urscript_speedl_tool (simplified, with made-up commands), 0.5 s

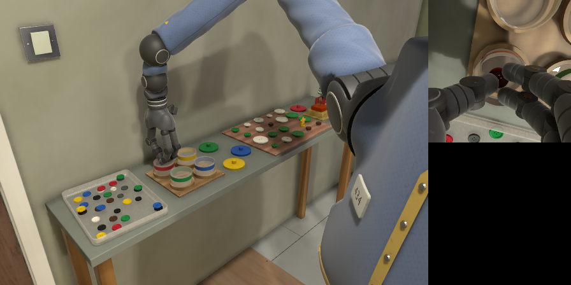R -187 543 1013, 0 100 0, 79 0 -62, 0, tips 0 -13 175, 15 12 177, -15 9 177. Base. Camera 612, -1 44 90, 100 3 0

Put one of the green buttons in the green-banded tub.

speedl(in_tool([-0.001, 0.001, -0.002, 0.00, 0.00, 0.00]), a=5)
rq_move(229)
set_thumb([0.000, -0.015, 0.003])
set_index([0.000, 0.014, 0.003])
set_middle([0.000, 0.018, 0.003])
set_base([0.000, 0.000, 0.000])
